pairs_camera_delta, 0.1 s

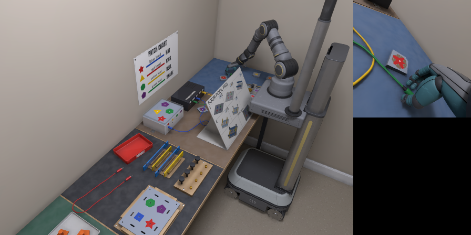R 403 -321 2062, 0 76 64, -94 -22 27, 21, tips 13 22 104, 20 55 106, 5 56 105. Base. Camera 1093, -1 -77 -64

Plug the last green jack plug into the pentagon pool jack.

position x=+0 y=+1 z=+0 rotation rx=+0.1 ry=+0.0 rz=+0.0 grip=-3 thumb thumb_x=+0 thumb_y=+2 thumb_z=+0 index index_x=+0 index_y=-4 index_z=+0 middle middle_x=+0 middle_y=-3 middle_z=+0
